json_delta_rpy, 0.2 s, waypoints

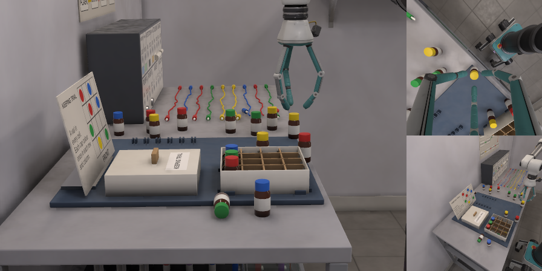R 336 -134 99, 0 0 -100, -32 95 0, 41, tips 0 -27 199, 24 13 200, -23 14 199. Base. Camera 411 1347 403, 10 -96 -25, -100 -9 -2

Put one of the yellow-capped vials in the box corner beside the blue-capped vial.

{"arm": {"position": {"x": 0.4, "y": 0.6, "z": -15.0}, "rotation": {"roll": -0.4, "pitch": -0.1, "yaw": 0.0}, "grip": 0.19, "thumb": {"thumb_x": 0.0, "thumb_y": 3.2, "thumb_z": 0.0}, "index": {"index_x": -4.2, "index_y": -1.7, "index_z": 0.0}, "middle": {"middle_x": 3.4, "middle_y": -1.7, "middle_z": 0.0}}, "base": {"forward": 0.0, "left": -0.1, "turn_left": 0.0}}
